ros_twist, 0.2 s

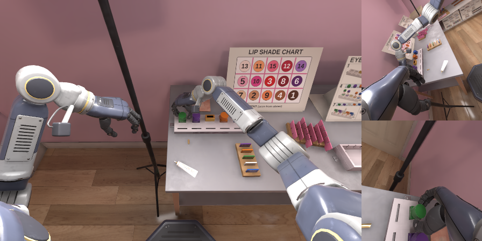R 600 -9 57, 0 -1 -100, 42 91 -1, 41, tips 15 19 125, 24 75 125, 6 75 125, -10 40 66, -21 39 59. L 395 177 232, 0 0 -100, -35 94 0, 43, tips 15 -18 125, 23 -76 125, 6 -76 126, -10 -40 66, -22 -39 60. Base. Head 0 53. Camera 108 1 663, 60 0 -80, 0 -100 0

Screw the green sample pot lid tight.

right_twist: {linear: {x: 0.002, y: 0.000, z: 0.000}, angular: {x: 0.01, y: 0.00, z: 1.33}}
right_gripper: {position: 0.036}
right_thumb: {thumb_x: -0.002, thumb_y: 0.006, thumb_z: 0.000}
right_index: {index_x: 0.000, index_y: -0.011, index_z: 0.000}
right_middle: {middle_x: 0.000, middle_y: -0.014, middle_z: 0.000}
right_ring: {ring_x: 0.000, ring_y: 0.000, ring_z: 0.000}
right_little: {little_x: 0.000, little_y: 0.000, little_z: 0.000}
left_twist: {linear: {x: 0.000, y: 0.000, z: 0.000}, angular: {x: 0.00, y: 0.00, z: 0.00}}
left_gripper: {position: 0.043}
left_thumb: {thumb_x: 0.000, thumb_y: 0.000, thumb_z: 0.000}
left_index: {index_x: 0.000, index_y: 0.000, index_z: 0.000}
left_middle: {middle_x: 0.000, middle_y: 0.000, middle_z: 0.000}
left_ring: {ring_x: 0.000, ring_y: 0.000, ring_z: 0.000}
left_little: {little_x: 0.000, little_y: 0.000, little_z: 0.000}
cmd_vel: {linear: {x: 0.000, y: 0.000}, angular: {z: 0.00}}
head: {pan: 0.00, tilt: 0.00}
